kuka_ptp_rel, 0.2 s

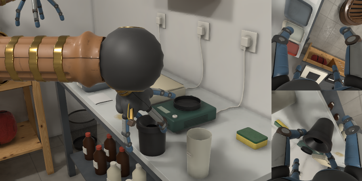R joints 45 93 -110 122 47 -63 -9, 702 -129 111, 53 10 -84, -18 98 0, 103, tips 0 -60 178, 116 0 177, -1 62 179, -126 0 173. L joints 0 105 83 91 -102 -97 -22, 552 691 374, 6 -1 -100, -33 -94 -1, 195, tips 0 110 179, 110 0 179, 0 -110 179, -110 0 179. Torso joints 381. Camera 197 -981 633, 43 82 -37, 88 -48 -4

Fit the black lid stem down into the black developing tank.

R: PTP_REL {A1 0.00, A2 -0.19, A3 -0.15, A4 -0.07, A5 -0.24, A6 0.03, A7 0.02}
R: GRIP(103.5)
R: SET_thumb({thumb_x 0.0, thumb_y -9.1, thumb_z 1.0})
R: SET_middle({middle_x -1.2, middle_y 15.4, middle_z 2.1})
R: SET_ring({ring_x -1.3, ring_y 0.0, ring_z -0.4})
